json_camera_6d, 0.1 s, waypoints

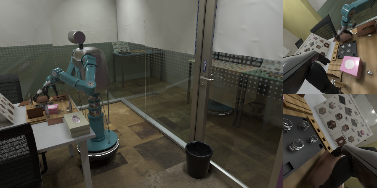R -990 58 2015, -14 87 48, -78 20 -60, 96, tips 15 -17 121, 21 111 121, 4 111 122. L -753 2 1688, 1 94 34, 96 9 -27, 96, tips 15 10 123, 21 -101 126, 4 -105 125. Base. Camera 1517, -2 -94 -34
{"right": {"position": [-0.990, 0.058, 2.015], "rotation": [0.615, 0.455, -0.644, -0.775, 0.200, -0.599], "gripper": 0.096, "thumb": [0.015, -0.017, 0.121], "index": [0.021, 0.111, 0.121], "middle": [0.004, 0.111, 0.122]}, "left": {"position": [-0.753, 0.002, 1.688], "rotation": [0.288, -0.327, 0.900, 0.958, 0.091, -0.273], "gripper": 0.096, "thumb": [0.015, 0.010, 0.123], "index": [0.021, -0.101, 0.126], "middle": [0.004, -0.105, 0.125]}, "base": [0.000, 0.000, 0.000]}

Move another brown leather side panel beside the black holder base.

{"right": {"position": [-0.969, 0.013, 2.000], "rotation": [0.615, 0.455, -0.644, -0.775, 0.200, -0.599], "gripper": 0.096, "thumb": [0.015, -0.004, 0.124], "index": [0.020, 0.103, 0.124], "middle": [0.004, 0.106, 0.123]}, "left": {"position": [-0.789, -0.039, 1.718], "rotation": [0.428, -0.337, 0.838, 0.900, 0.241, -0.363], "gripper": 0.068, "thumb": [0.015, -0.010, 0.124], "index": [0.021, -0.092, 0.125], "middle": [0.004, -0.088, 0.125]}, "base": [0.000, 0.000, 0.000]}
